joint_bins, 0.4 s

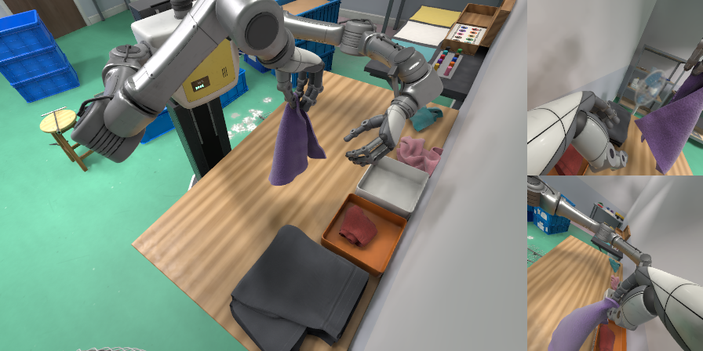R joints 89 46 -40 93 112 -88 -15, 610 -46 1243, 0 0 -100, 2 100 0, 0, tips 18 47 133, 26 62 135, 6 59 135, -12 55 131. L joints 71 48 -49 76 130 -65 10, 693 80 1080, -55 -60 -57, -74 68 0, 49, tips 13 -18 134, 25 -83 135, 7 -83 135, -11 -84 131. Torso joints 693. Base. Camera 955 -396 1601, -51 36 -78, 64 76 -7

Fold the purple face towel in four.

128 128 128 128 128 128 128 0 128 128 128 128 128 128 128 128 128 128 128 128 145 99 133 88 128 99 114 106 128 125 128 128 130 128 128 129 128 128 129 128 128 128 128 128
